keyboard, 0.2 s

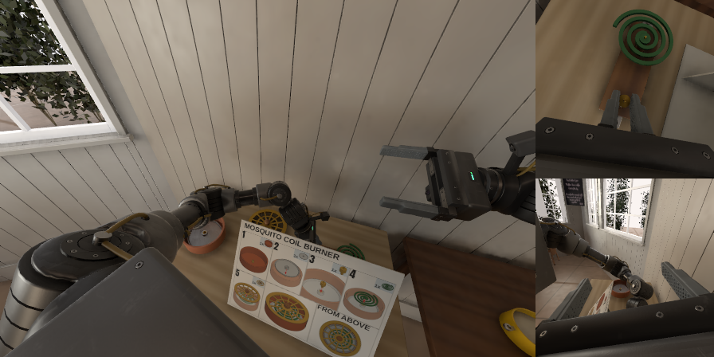R 224 206 261, -93 7 35, 32 -30 90, 110. L 197 641 367, 55 83 -12, -21 0 -98, 17. Camera 694, 0 64 77, 100 0 0

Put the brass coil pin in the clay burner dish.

L> a3 r20 w5 q2 x17
